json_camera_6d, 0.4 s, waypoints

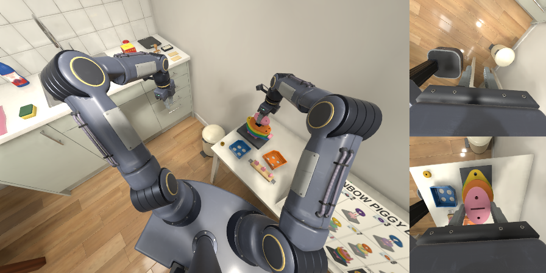R 312 -100 740, 0 53 85, 76 -55 34, 56. L -190 -175 735, 0 53 85, 37 -79 50, 29. Base. Camera 749, 0 -53 -85
{"right": {"position": [0.312, -0.100, 0.740], "rotation": [-0.647, -0.647, 0.404, 0.763, -0.548, 0.343], "gripper": 0.056}, "left": {"position": [-0.190, -0.175, 0.735], "rotation": [-0.930, -0.310, 0.197, 0.367, -0.786, 0.497], "gripper": 0.029}, "base": [0.000, 0.000, 0.000]}

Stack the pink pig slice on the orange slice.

{"right": {"position": [0.312, -0.091, 0.755], "rotation": [-0.646, -0.647, 0.404, 0.763, -0.548, 0.343], "gripper": 0.046}, "left": {"position": [-0.190, -0.175, 0.735], "rotation": [-0.930, -0.310, 0.196, 0.367, -0.787, 0.496], "gripper": 0.029}, "base": [0.000, 0.000, 0.000]}
